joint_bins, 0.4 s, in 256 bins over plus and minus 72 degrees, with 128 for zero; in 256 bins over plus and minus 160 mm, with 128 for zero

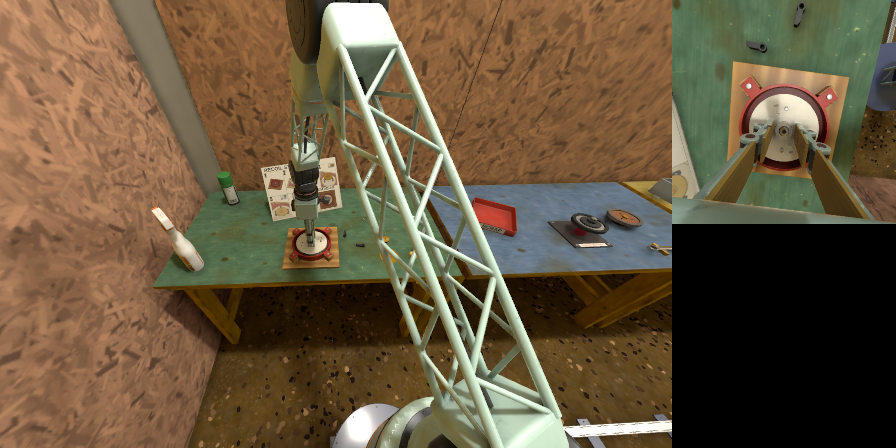R joints -21 47 104 0 28 113, 747 281 62, 0 0 -100, -100 2 0, 41. Torso joints 220. Camera 63 206 794, 72 -4 -69, -5 -100 0

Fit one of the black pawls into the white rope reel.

131 124 130 128 129 126 50 128
